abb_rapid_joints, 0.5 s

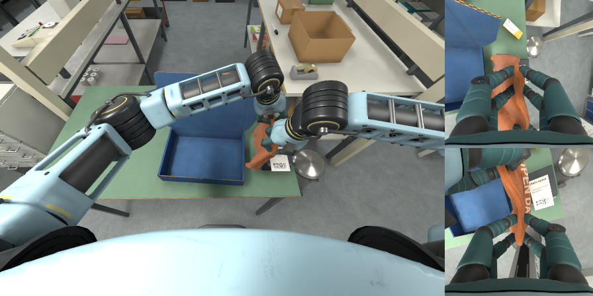R joints 80 61 -82 141 -108 88 8, 369 -158 282, 26 5 -96, -30 -95 -13, 4, tips 18 -8 131, 19 12 132, -19 9 132, -19 -10 130. L joints 72 -1 -74 82 -122 78 -13, 479 -166 283, 26 -36 -89, -7 -93 35, 2, tips 19 7 131, 19 -12 131, -19 -9 131, -19 9 132. Torso joints 815. Base. Head 0 60. Camera 120 -2 698, 50 0 -87, 0 -100 0
T_ROB_R: MoveAbsJ [80.0,60.8,-81.9,141.2,-108.1,87.9,8.1], vmax, fine, tool0;
T_ROB_R: g_MoveTo 3.9;
T_ROB_R: Set_thumb [18.1,-7.7,130.8];
T_ROB_R: Set_index [18.6,12.4,132.3];
T_ROB_R: Set_middle [-18.6,9.4,131.5];
T_ROB_R: Set_ring [-18.6,-10.1,130.1];
T_ROB_L: MoveAbsJ [72.0,-1.4,-74.4,81.8,-121.6,78.2,-13.1], vmax, fine, tool0;
T_ROB_L: g_MoveTo 2.1;
T_ROB_L: Set_thumb [18.7,6.5,131.2];
T_ROB_L: Set_index [18.6,-11.7,130.9];
T_ROB_L: Set_middle [-18.6,-9.4,131.3];
T_ROB_L: Set_ring [-18.6,9.4,131.6];
Set_torso [814.8];
Set_base [0.0,0.0,0.0];
Set_head [0.0,60.1];

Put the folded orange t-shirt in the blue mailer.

T_ROB_R: MoveAbsJ [76.1,62.4,-85.1,141.2,-114.4,84.6,7.6], vmax, fine, tool0;
T_ROB_R: g_MoveTo 0.0;
T_ROB_R: Set_thumb [19.1,16.0,116.7];
T_ROB_R: Set_index [18.6,-25.1,106.9];
T_ROB_R: Set_middle [-18.6,-25.5,107.5];
T_ROB_R: Set_ring [-18.6,20.9,109.7];
T_ROB_L: MoveAbsJ [69.3,-1.8,-76.6,79.8,-123.2,74.6,-13.4], vmax, fine, tool0;
T_ROB_L: g_MoveTo 0.0;
T_ROB_L: Set_thumb [18.5,-18.2,116.3];
T_ROB_L: Set_index [18.6,23.3,108.2];
T_ROB_L: Set_middle [-18.6,26.4,106.2];
T_ROB_L: Set_ring [-18.6,-25.0,107.4];
Set_base [0.1,0.0,0.0];
Set_head [-0.1,60.1];
